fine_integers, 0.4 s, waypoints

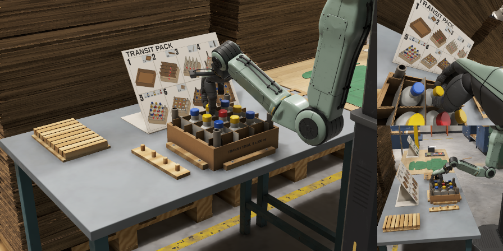R 591 41 121, 12 -5 -99, 91 -40 13, 26, tips 19 31 149, 32 76 151, 8 77 150, -13 52 68. Base. Camera -815 994 780, 78 -48 -39, -53 -85 -2
59137,4144,12092,25398,16614,1110,2563,1885,3141,14851,3180,7572,15059,847,7655,15016,-1335,5191,6775,0,0,0

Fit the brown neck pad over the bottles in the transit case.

59536,2903,16841,25120,17133,1036,3590,1979,2872,14862,3062,8356,15001,847,8332,14965,-1328,4880,7888,3,0,3
